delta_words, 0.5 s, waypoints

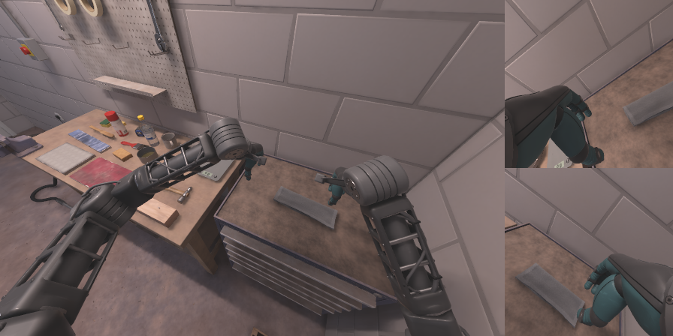R 242 427 288, 0 100 0, 41 0 91, 36, tips 15 21 124, 21 72 125, 4 72 125, -13 72 122. L 4 425 392, 0 100 0, -41 0 -91, 60, tips 15 -9 124, 21 -84 126, 4 -84 125, -12 -85 122. Base. Head 24 47. Camera 744, 0 73 68, 100 0 0

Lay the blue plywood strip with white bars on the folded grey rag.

R right 0 close 1t500499500i500500500m500500500r500500500 L right 0t500500500i500500500m500500500r500500500 B500529500 E499500
